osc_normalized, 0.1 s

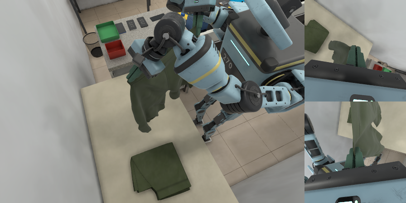R 323 -59 599, 16 57 -81, 54 -74 -41, 4. L 631 112 611, 59 -5 -80, 37 -87 33, 2. Base. Camera 627 455 1041, -9 -47 -88, -97 24 -3

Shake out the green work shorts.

[-0.004, 0.000, 0.001, 0.000, 0.000, 0.000, 0.89, -0.002, 0.001, -0.004, 0.000, 0.000, 0.000, 0.92, 0.000, 0.000, 0.000]
